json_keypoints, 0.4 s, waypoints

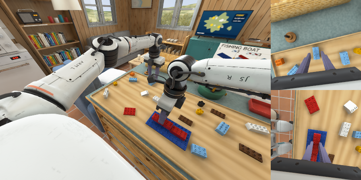R 401 84 54, -1 0 -100, 100 -4 -1, 24. L 676 284 62, 14 -2 -99, -12 -99 0, 45. Base. Camera 138 50 432, 61 45 -65, 59 -80 0
{"right": {"points": [401.7, 83.7, 173.5, 378.8, 84.7, 53.6, 423.3, 82.9, 53.4]}, "left": {"points": [659.5, 286.2, 181.2, 672.3, 251.7, 62.4, 680.3, 316.6, 62.4]}, "base": [0.0, 0.0, 0.000]}

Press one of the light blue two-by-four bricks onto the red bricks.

{"right": {"points": [402.0, 82.4, 167.0, 385.0, 83.2, 47.1, 417.8, 81.9, 46.9]}, "left": {"points": [658.7, 286.2, 148.5, 670.7, 251.4, 29.7, 680.2, 316.1, 29.7]}, "base": [-0.2, 0.0, 0.000]}
